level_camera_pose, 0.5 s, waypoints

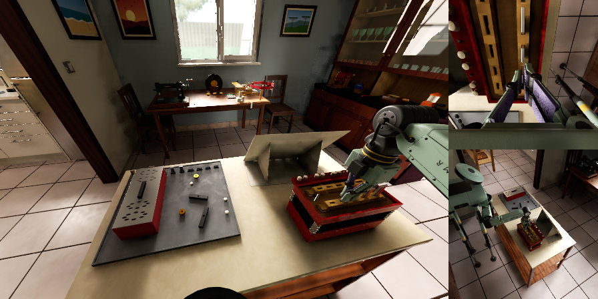R 383 382 297, 0 100 0, 18 0 -98, 3. Base. Camera 571, 0 58 82, 100 0 0
R596596324500600500518500402003 B500500500

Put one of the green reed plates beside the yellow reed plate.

R596596324500600500519500402017
